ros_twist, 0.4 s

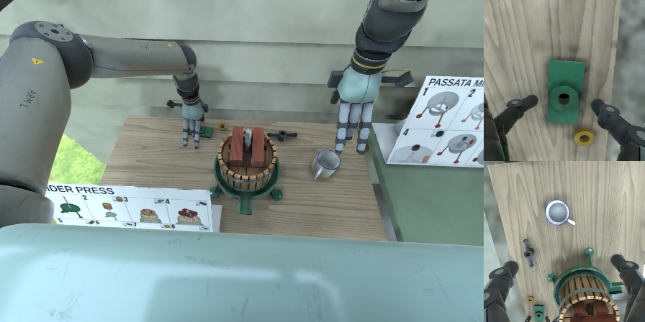R 466 -226 305, -3 -8 -100, -100 1 3, 118, tips 0 -69 145, 23 102 129, 0 67 147, -23 103 129. L 629 204 39, -1 1 -100, 99 -15 -1, 67, tips 0 44 145, 23 -100 131, 0 -41 146, -23 -101 130. Base. Camera 121 3 697, 47 2 -88, 5 -100 0

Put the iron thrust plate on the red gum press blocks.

right_twist: {linear: {x: 0.000, y: 0.000, z: 0.000}, angular: {x: 0.00, y: 0.00, z: 0.00}}
right_gripper: {position: 0.118}
right_thumb: {thumb_x: 0.000, thumb_y: 0.000, thumb_z: 0.000}
right_index: {index_x: 0.000, index_y: 0.000, index_z: 0.000}
right_middle: {middle_x: 0.000, middle_y: 0.000, middle_z: 0.000}
right_ring: {ring_x: 0.000, ring_y: 0.000, ring_z: 0.000}
left_twist: {linear: {x: -0.001, y: -0.002, z: -0.049}, angular: {x: 0.00, y: 0.00, z: 0.00}}
left_gripper: {position: 0.067}
left_thumb: {thumb_x: 0.000, thumb_y: 0.000, thumb_z: 0.000}
left_index: {index_x: 0.000, index_y: 0.000, index_z: 0.000}
left_middle: {middle_x: 0.000, middle_y: 0.000, middle_z: 0.000}
left_ring: {ring_x: 0.000, ring_y: 0.000, ring_z: 0.000}
cmd_vel: {linear: {x: 0.000, y: 0.000}, angular: {z: 0.000}}
